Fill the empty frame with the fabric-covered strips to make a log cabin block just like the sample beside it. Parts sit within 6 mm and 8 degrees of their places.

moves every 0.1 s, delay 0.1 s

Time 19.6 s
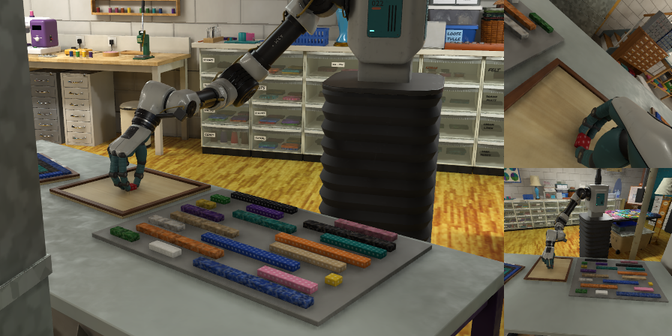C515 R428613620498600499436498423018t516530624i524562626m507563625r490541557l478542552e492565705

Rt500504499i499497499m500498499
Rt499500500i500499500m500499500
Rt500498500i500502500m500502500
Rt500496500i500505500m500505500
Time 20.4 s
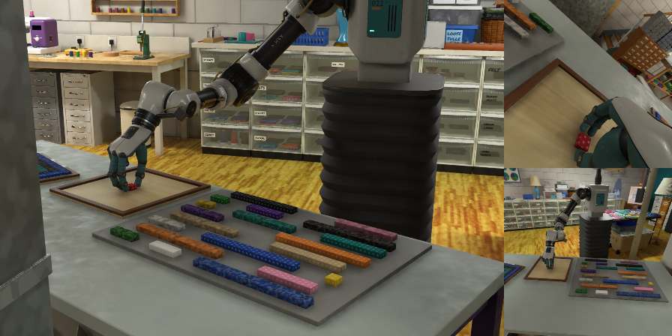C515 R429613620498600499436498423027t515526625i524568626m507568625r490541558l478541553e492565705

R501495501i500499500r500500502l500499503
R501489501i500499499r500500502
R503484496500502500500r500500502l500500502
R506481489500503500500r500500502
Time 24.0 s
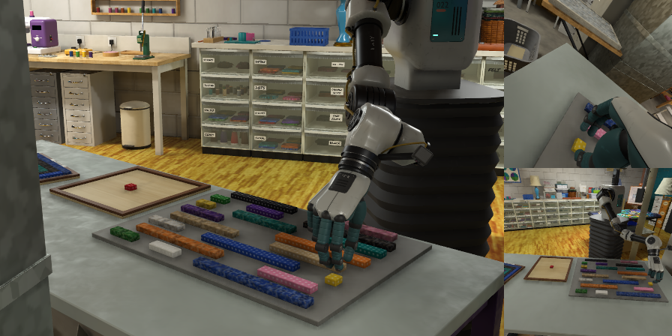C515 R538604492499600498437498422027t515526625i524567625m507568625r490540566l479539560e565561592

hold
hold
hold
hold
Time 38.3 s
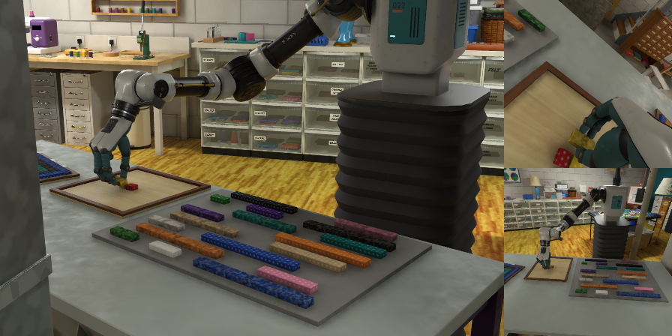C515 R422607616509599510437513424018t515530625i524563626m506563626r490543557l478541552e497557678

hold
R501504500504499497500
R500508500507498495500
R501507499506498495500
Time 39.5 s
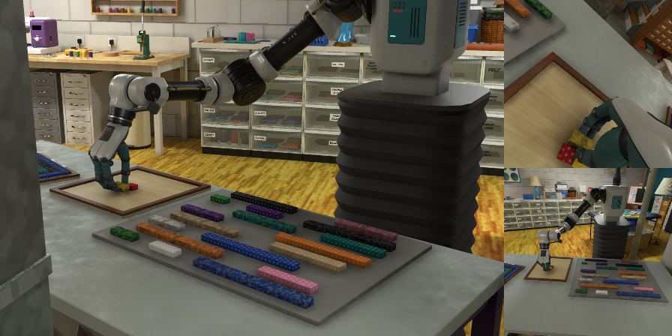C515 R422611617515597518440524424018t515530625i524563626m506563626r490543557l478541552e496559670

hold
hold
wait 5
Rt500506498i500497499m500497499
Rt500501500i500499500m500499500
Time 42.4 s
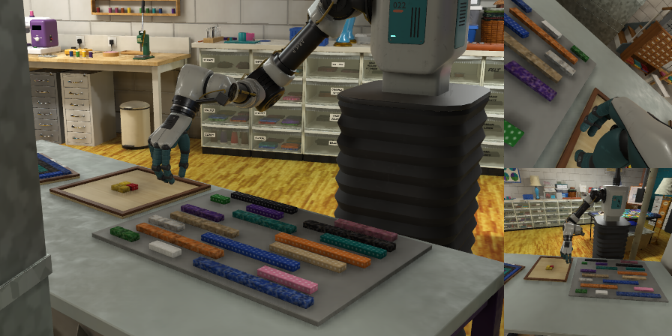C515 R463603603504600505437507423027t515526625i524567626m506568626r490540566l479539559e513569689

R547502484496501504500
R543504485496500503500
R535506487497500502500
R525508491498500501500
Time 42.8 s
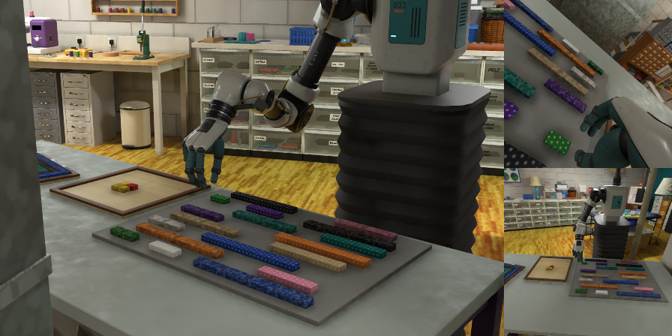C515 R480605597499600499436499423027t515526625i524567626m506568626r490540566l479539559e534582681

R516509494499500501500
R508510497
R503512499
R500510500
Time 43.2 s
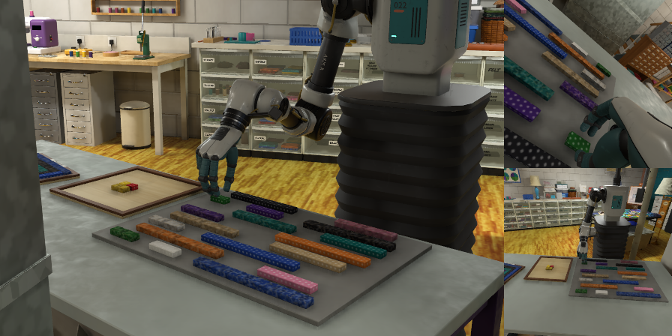C515 R484609596499600498436498423027t515526625i524567626m506568626r490540566l479539559e542585679

R501507499
hold
R501500499
hold
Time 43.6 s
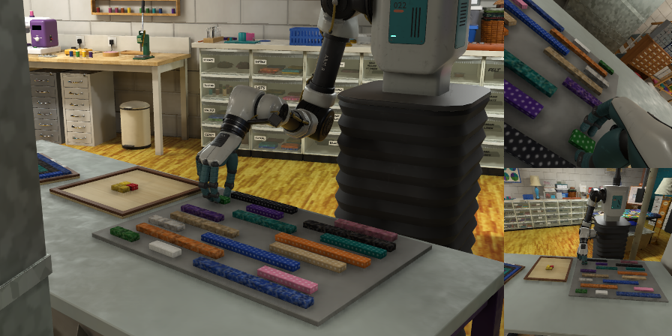C515 R484611596499600498436498423027t515526625i524567626m506568626r490540566l479539559e543585679

hold
Rt500506500i500493500m500494500
hold
Rt500506500i500493500m500494500
Rt501502499i500497499m500498499
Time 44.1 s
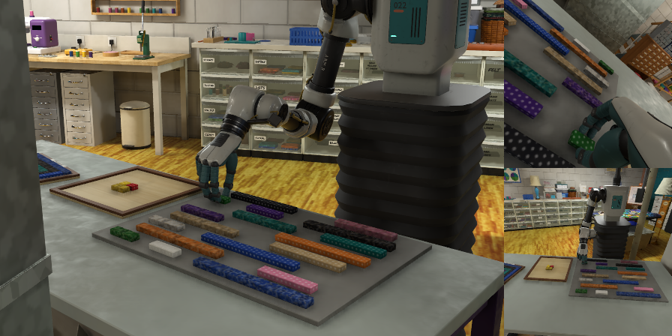C515 R484611596499600498436498423019t514529625i524562626m507563626r490540566l479539559e543585679

Rt501507498i499496498m500497498r500500499
Rt501510497i499495498m500496498r500500497l500500497
R501498499
R501494499t501509498r500500497l501500497
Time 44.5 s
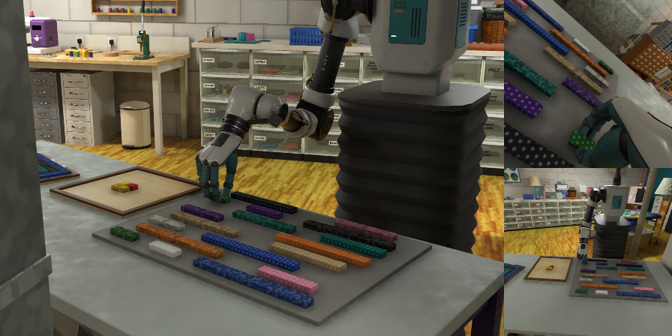C515 R484611596499600498436498423018t515530624i524562626m507563625r490540563l479539557e543585679

R501489499r500500497l501501498
R500486500
R500485500r500500497l500500498
R497487501500503500500
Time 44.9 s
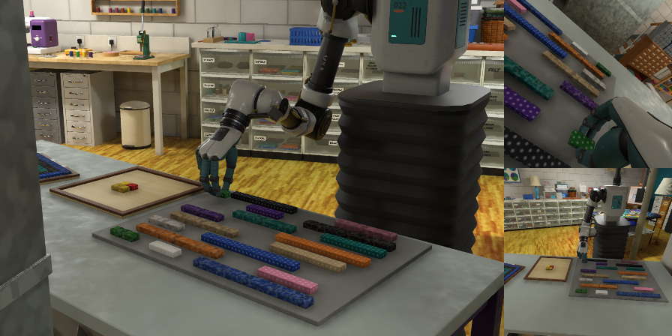C515 R484607596499600498436498423018t515529625i524562626m507563625r490540560l479540555e541585679

R494490502500507501500r500501498l500500498
R489491503500511502500
R485493504500514502500
R482495506500517502500r499501499l500501499
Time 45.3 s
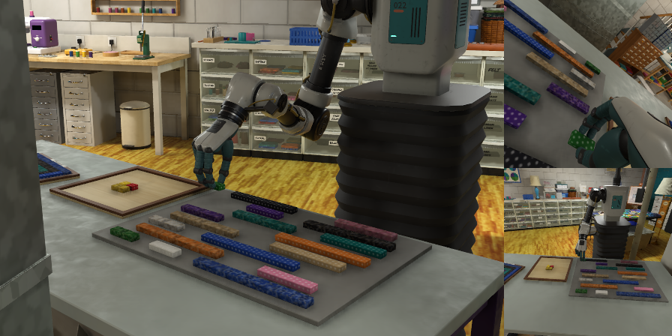C515 R479603597497600498426496433018t515529625i524562626m507563625r490541559l479540553e539585677

R480497507500519502500
R479498507500520502500
R479499507500520502500
R480499507500519503500
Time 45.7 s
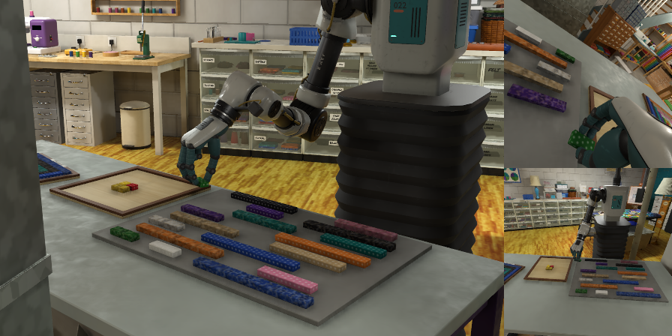C515 R470603601494600499410494456018t515529625i524562626m507563625r490541558l478541552e537585674

R480498507500519503500
R480499507501519502500
R479499506501519502500
R480499506500519503500
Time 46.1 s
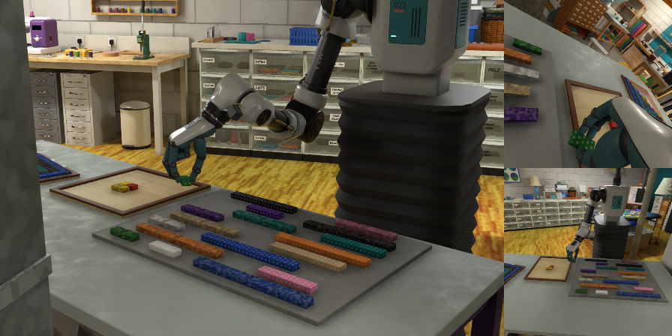C515 R461603604491600502402492482018t515529625i524562626m507563625r490541558l478541552e534584668

R480498507500520503500
R480498507500520503500
R479498507500519503500
R480499507500519502500
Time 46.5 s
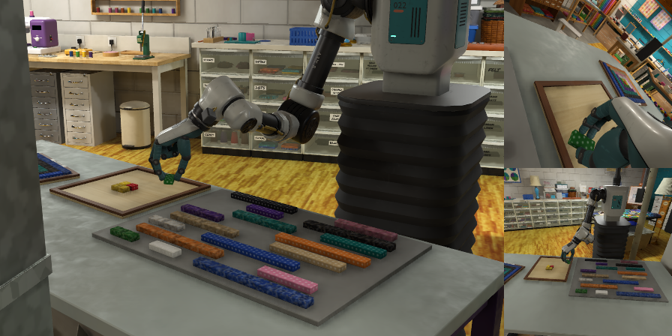C515 R452603607488599504401488511018t515529625i524562626m507563625r490541558l478541552e530583662

R480498507500519502500
R480498507500519502500
R479499507501519503500
R480500507500519503500
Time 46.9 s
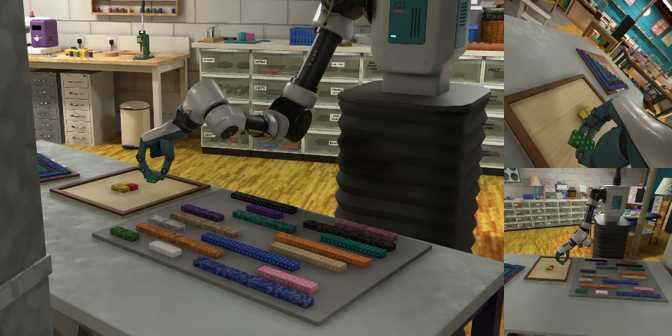C515 R443603610487599508409485538018t515529625i524562626m507563625r490541558l478541552e524580655

R481501506500519502500
R482503507500517502500
R486505505500513502500
R491507504500510502500
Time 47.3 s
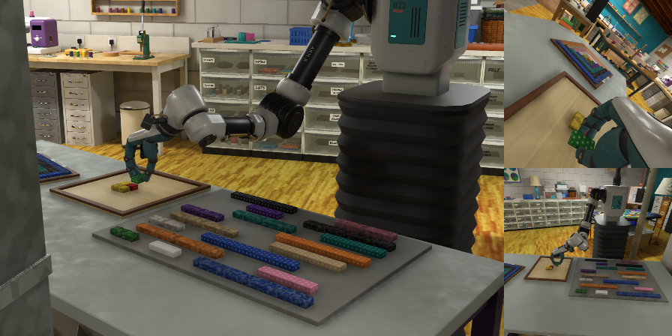C515 R435605612487599510419483557018t515529625i524562626m507563625r490541558l478541552e520577649

R494506502500507501500
hold
hold
R502498501
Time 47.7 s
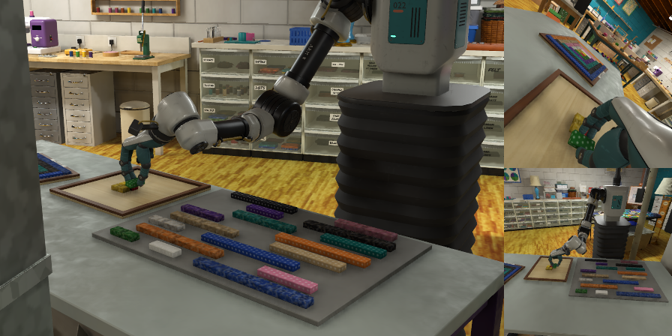C515 R433607613487598511425482563018t515529625i524562626m507563625r490541558l478541552e518575646

hold
R501500501501500501500
R501504500503502505500
R502508500504503507500
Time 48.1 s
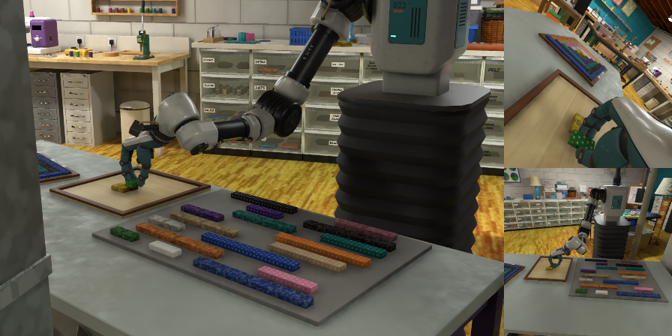C515 R433608613484598513426479563018t515529625i524562626m507563625r490541558l478541552e519575645

R501507501504503506500
R499504503503501504500
R498501503
R499500503
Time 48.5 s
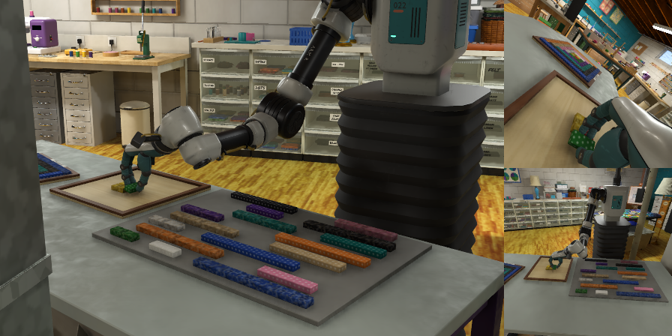C515 R432611614478596518429472564018t515529625i524562626m507563625r490541558l478541552e520575644

hold
R501499500
hold
hold
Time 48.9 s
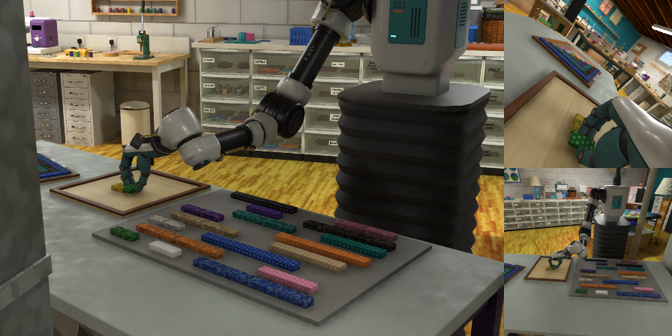C515 R432611614478596518429472564018t515529625i524562626m507563625r490541558l478541552e520575644

Rt501506499i499497499m499498499
Rt500501500i500499500m500499500
Rt500498500i500502500m500502500
Rt500497500i500504500m500504500
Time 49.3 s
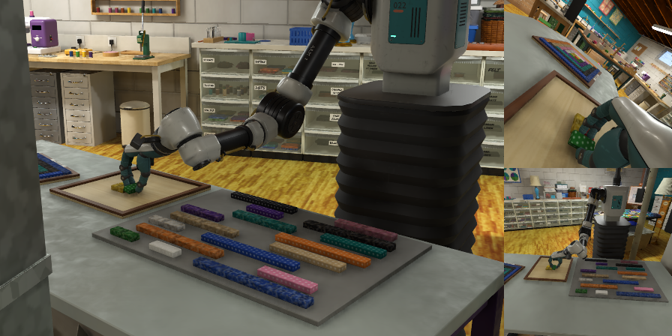C515 R432611614478596518429472564020t514528625i524562626m507563625r490541558l478541552e520575644

Rt500496500i500504500m500505500
Rt500498500
Ri500503500
Ri500502500
R502496500
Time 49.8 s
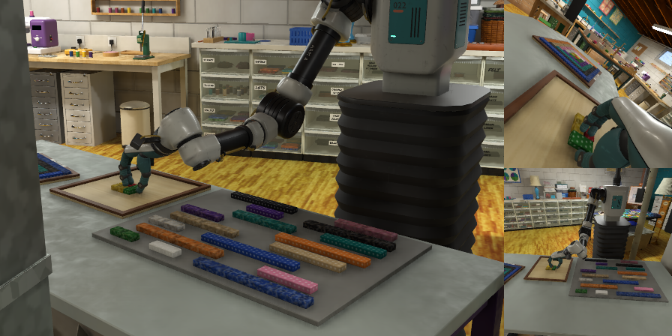C515 R432611614478596518428472564027t514526625i524567626m507568625r490541558l478541552e520575644

R502490500
R501485499r500500502l500499502
R501484496500497499500t501500500m500499500r500499504l500499504
R502485490500493499500t501501500l500499503
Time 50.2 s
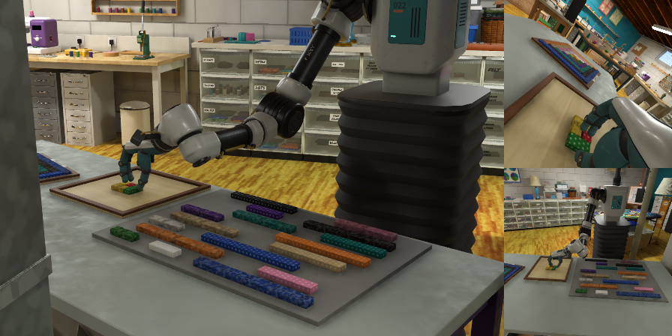C515 R432608614478596518428472564028t514525625i524568626m507568625r490541559l478540553e519575644

R504487483500489498500i500499500
R504489477500486498500r500500502l501500502
R504492473500482497500l500500503
R505495470500481497500r500500502l501500502
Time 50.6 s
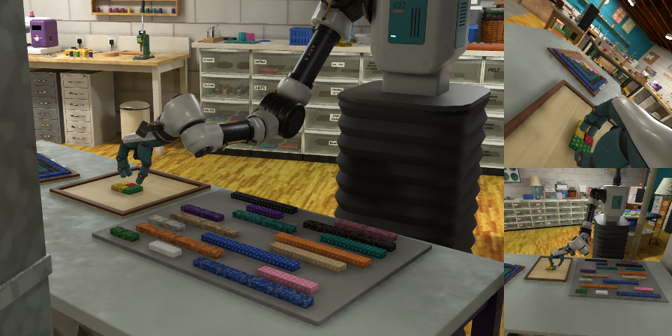C515 R433603606479597514418474550026t515526625i524567626m507567625r490540562l478540557e521575643

R505497470500480497500r500500502l500500502
R505498470500480497500r500500502l501500501
R504498470500480496500r500500502
R504497470500481496500l501499501
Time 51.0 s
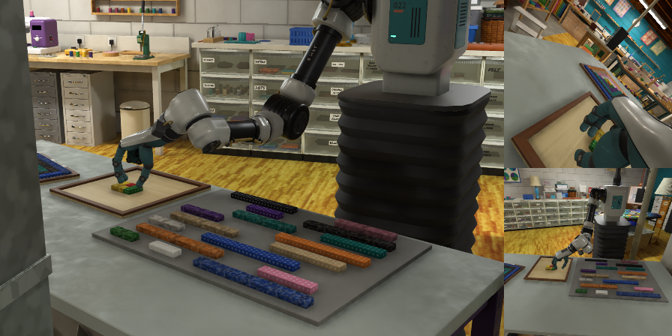C515 R434603593480598509405479524026t515526625i524567626m507567625r490540565l478540559e523576639

R504498470500481497500
R505499470500480497500
R505498470500480497500
R504497470500481497500
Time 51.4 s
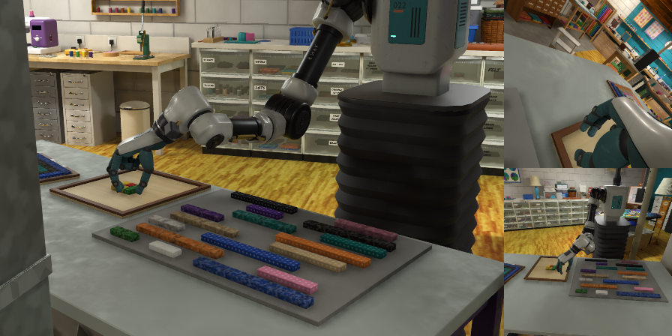C515 R436603580484599505401484497026t515526625i524567626m507567625r490540566l479539560e523574635

R504498470500480496500
R504498470500480496500
R505498470500480497500
R505497470500481497500
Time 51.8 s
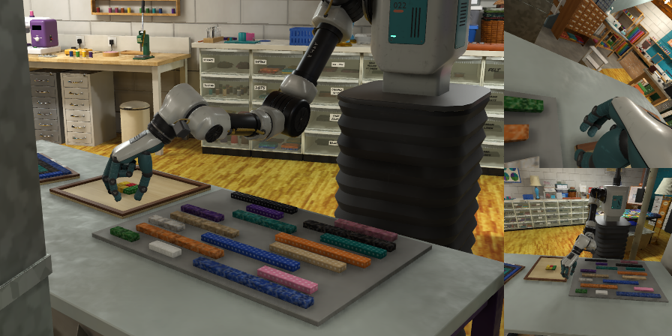C515 R437603567488599502406489468026t515526625i524567626m507567625r490540566l479539560e522571630

R505498470500481497500
R504498470500481496500
R504499470500481496500
R504500471499481497500
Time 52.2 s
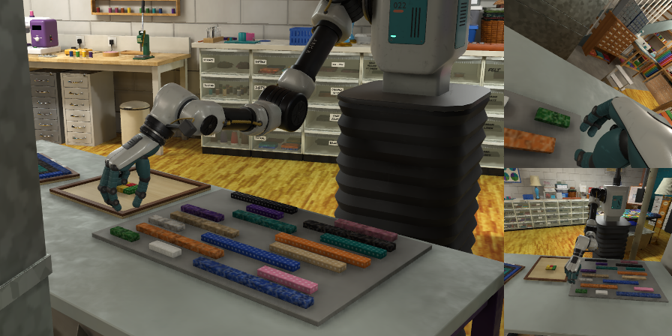C515 R439603554494600500418495444026t515526625i524567626m507567625r490540566l479539560e518564623

R504503475499483497500
R503505479500486498500
R502505484500490499500
R503507490500494499500
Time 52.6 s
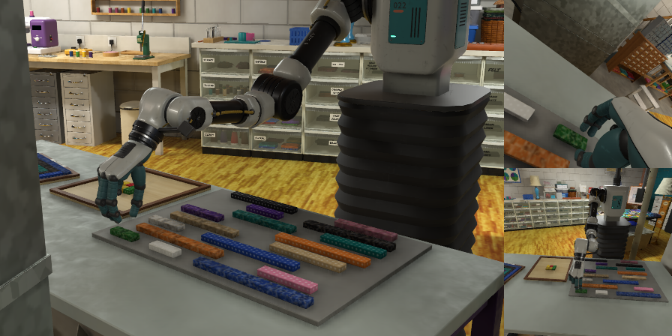C515 R440606544498600499433497426026t515526625i524567626m507567625r490540566l479539560e515557616

R502509496
R502510500500499500500
R502508501
R502505501
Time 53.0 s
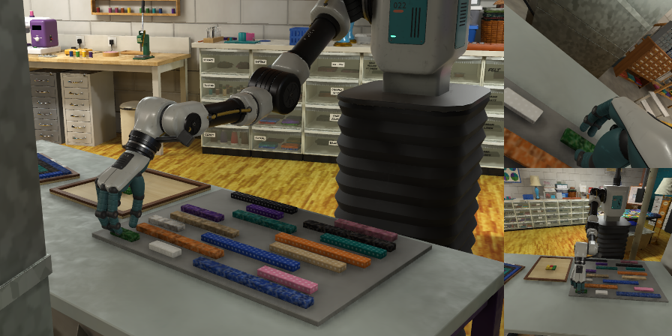C515 R440610542499600499436498423026t515526625i524567626m507567625r490540566l479539560e515555615

R501502501
hold
hold
hold
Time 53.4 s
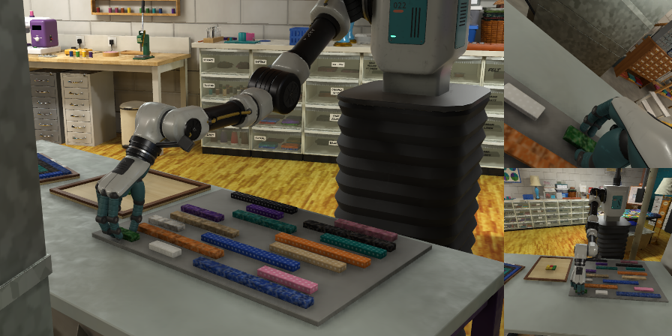C515 R440612542499600499436498424026t515526625i524567626m507567625r490540566l479539560e515555615

hold
hold
R502497501
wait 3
Rt500506500i500493500m500495500
hold
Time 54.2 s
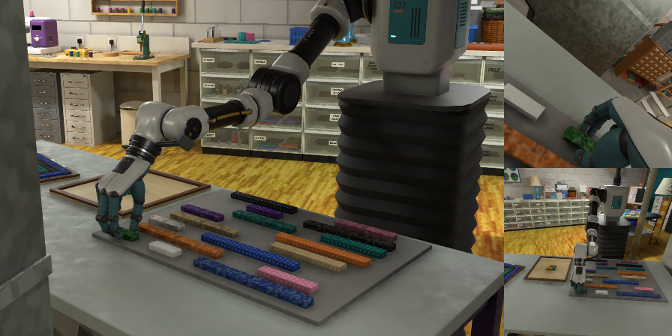C515 R440611542498600499436498424023t515527625i524566626m507566625r490540566l479539560e515555615

Rt500506500i500493500m500495500
Rt500503499i499497499m500499499
Rt501508497i499495498m499497498r500500499l500500499
Rt501510497r500500497l501500497
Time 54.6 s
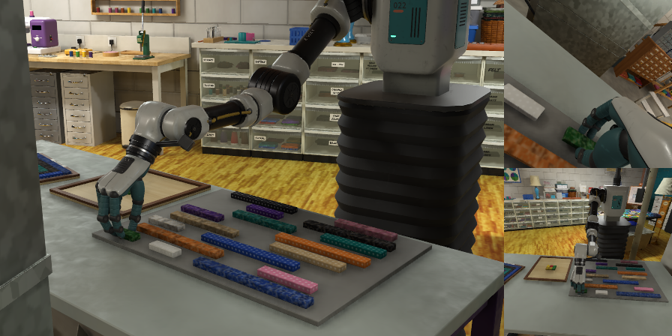C515 R440611542498600499436498424019t515529625i524562626m507563625r490540566l479539560e515555615

R502497501
R502493501t501508498r500500497l501500497
R501489500m500497499r500500497l500500497
R501485500
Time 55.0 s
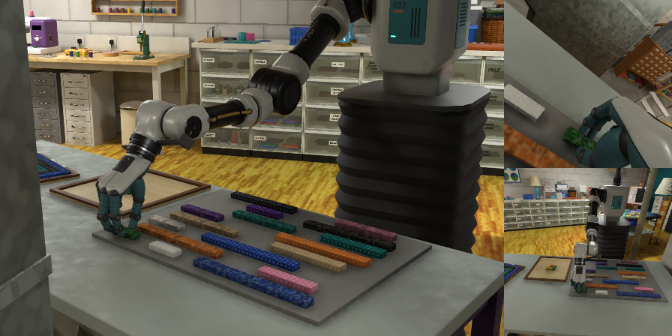C515 R440610542498600499436498424018t515530624i524562626m506563625r490540562l479539556e515556615

R501484503r500500497l500501498
R501486511499500500500
R500489521
R499491533499500501500r500501498l500501499
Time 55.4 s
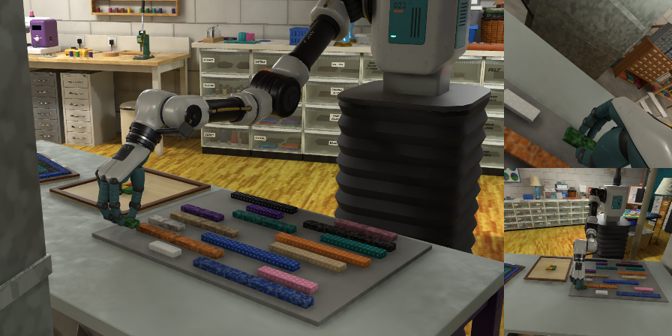C515 R440605546498600498435497424018t515530624i524562626m506563625r490540559l479540554e515560620

R498493542498500502500
R498495552498500502500
R497496556498500501500i499495498r500502499l500501499
R497497557498500501500
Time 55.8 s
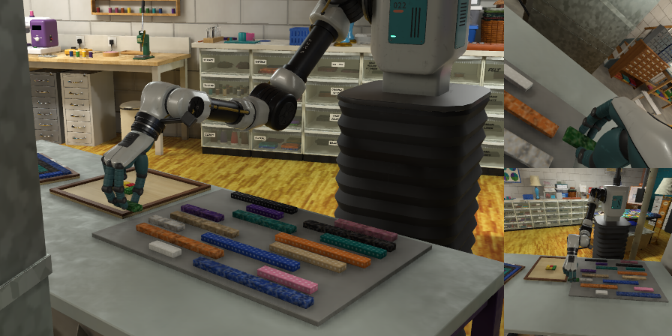C515 R439603563496600495435494424018t515530624i524562626m506563625r490541558l478541553e514568635

R497498557497500502500
R498499557498499502500
R498498556498499502500
R497498556498500502500
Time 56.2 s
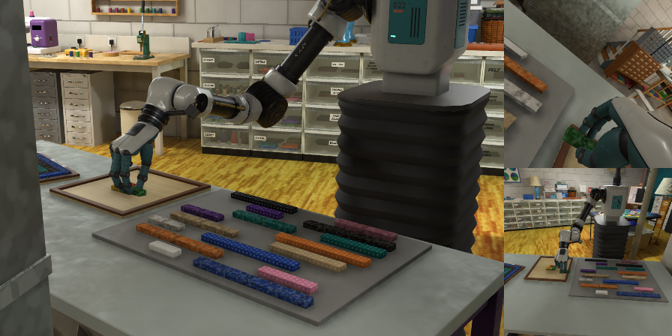C515 R437603590492599492436489424018t515530624i524562625m506563625r490542557l478542552e509570671

R497499556498500501500
R497500553498500501500
R497500549498500502500
R498502544498500502500
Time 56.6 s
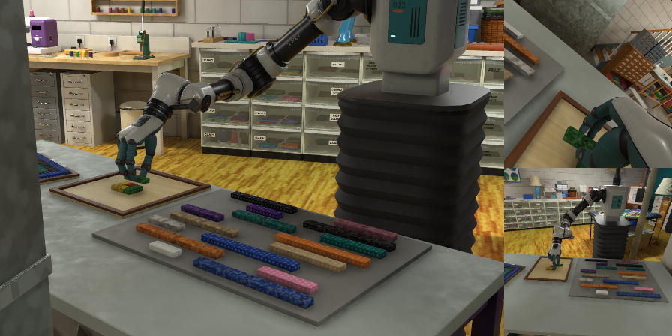C515 R435603612490599488436485424018t515530624i524562625m506563625r490543557l478542552e502552701

R498504540
R499506531499500500500
R500507522499500500500
R501505512
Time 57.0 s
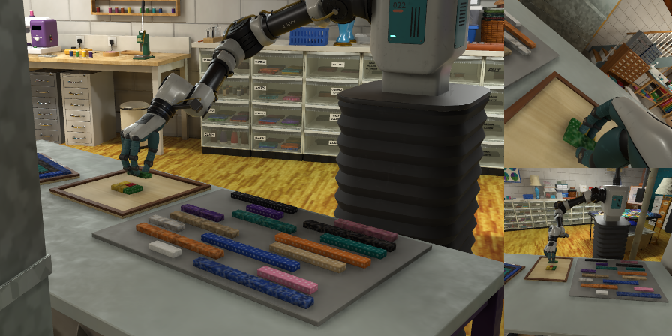C515 R434606625489598487437482424018t515530624i524562625m506563625r490543557l478542552e496531711

R501501505
hold
hold
R502504501497502504500
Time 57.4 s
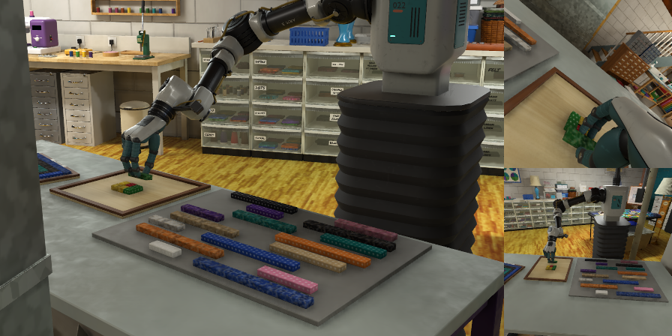C515 R434607627489598486437482425018t515530624i524562625m506563625r490543557l478542552e496530711

R502508500495504507500
R502509500495503506500
R500504497496501504500
R499502496
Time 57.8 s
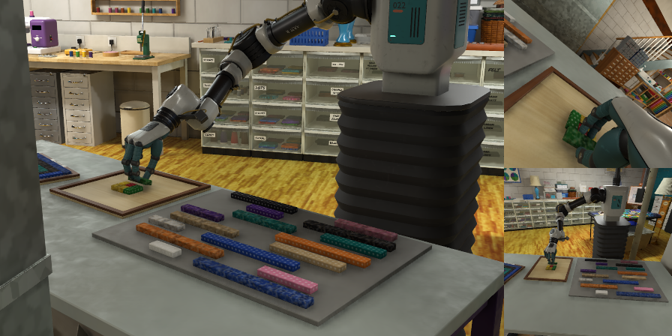C515 R433610626481596481436473428018t515530624i524562625m506563625r490543557l478542552e503542713

R499501497
hold
R501499500
hold
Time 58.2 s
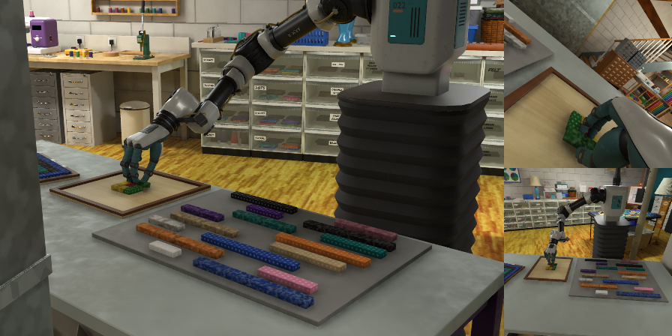C515 R433611626480596480436472428018t515530624i524562625m506563625r490543557l478542552e504544712

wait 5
R501499499
hold
hold
hold
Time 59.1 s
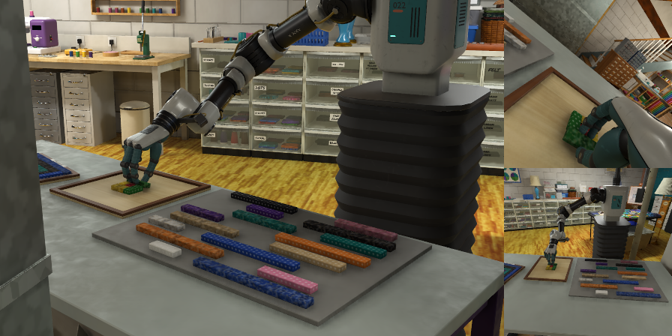C515 R433611625480596480436472429018t515530624i524562625m506563625r490543557l478542552e505545712

Rt500504499i500498500m500499500
Rt500499500i500499500m500499500
Rt500498500i500502500m500502500
Rt500497500i500504500m500504500
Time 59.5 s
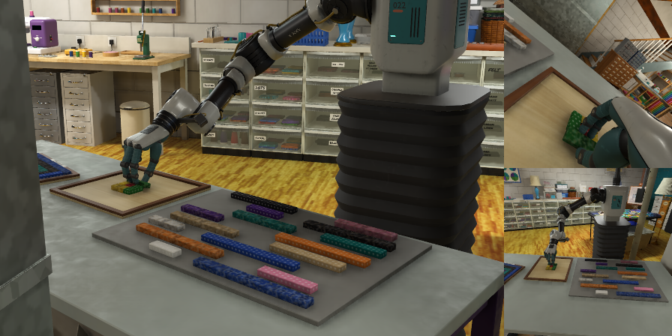C515 R433611625480596480436472428020t515528625i524563626m506564625r490543557l478542552e505545712

hold
Ri500503500m500502500r500499502l500499501
Rr500498505
Rr500499504l501498503
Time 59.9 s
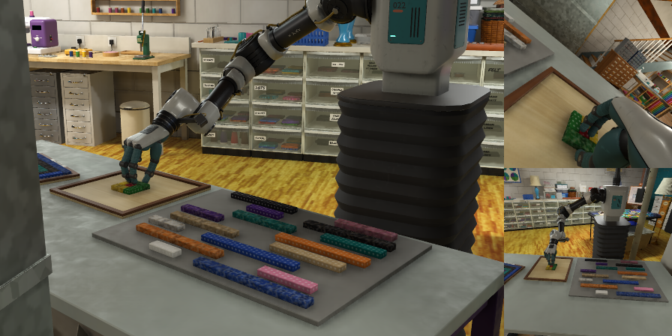C515 R433611625480596480436472428026t515526624i524567626m506567625r490541559l478541553e505545712

R501494500r500500504l501498504
R501488500r500501503l501498503
R502484495r500500502l501499503
R505485488r500500502l500500502
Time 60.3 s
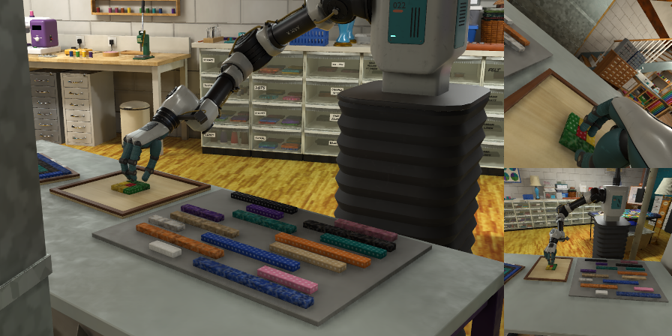C515 R433609625480596480436472428026t515526624i524567626m506567625r490541564l479538557e503542712

R507486478501500499500
R510488468502500498500r500499501l500500501
R512491459503500498500r500499501l500500501
R515494451503499498500
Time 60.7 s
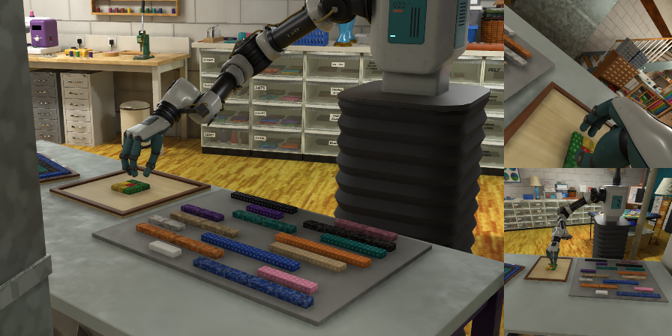C515 R436604615482597482435474428026t515526624i524567626m506567625r490541565l479538558e503545709

R516496447503499497500l500501501
R516497445503499497500
R515498446503499498500
R515499446503499498500
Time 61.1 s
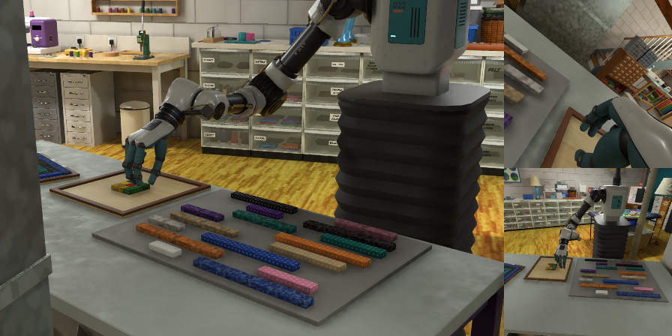C515 R443603591487598486435480426026t515526624i524567626m506567625r490540566l478539560e514573678

R515499447503500497500
R516498446503500497500
R516498448503500498500
R516498447503500498500
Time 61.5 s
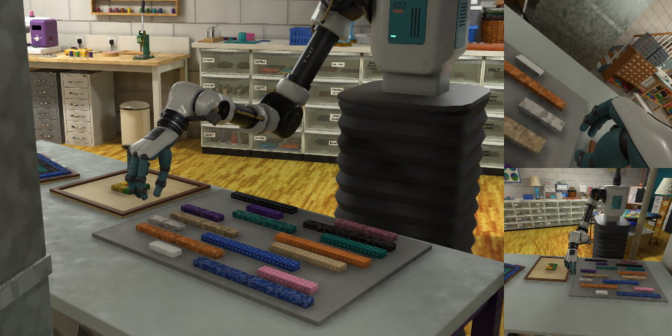C515 R449603568491599490435487425026t515526624i524567626m506567625r490540566l478539560e522577649

R516498448503499498500
R516497447502499498500
R516498448502500498500
R516499448503500498500
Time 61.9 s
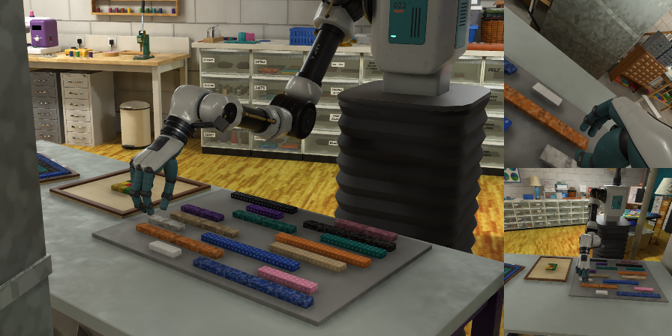C515 R456603546495600494435492424026t515526624i524567626m506567625r490540566l478539560e527571625

R515501451503500498500
R513503456502500498500
R511506465501500498500
R508507476
